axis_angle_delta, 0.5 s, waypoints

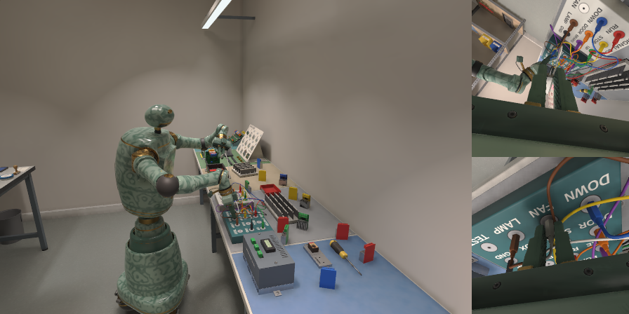R 539 -285 65, 29 0 -96, -1 100 0, 13. L 447 110 251, 0 -77 -64, 88 30 -36, 11. Base. Camera 585 -1528 730, -3 96 -28, 100 3 -1

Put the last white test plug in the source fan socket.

right position: 0.0 0.1 1.3; rotation: -0.09 -0.98 0.17 0.1; gripper: 4.0
left position: 0.1 0.0 0.1; gripper: 0.0
base: 0.0 0.0 0.0
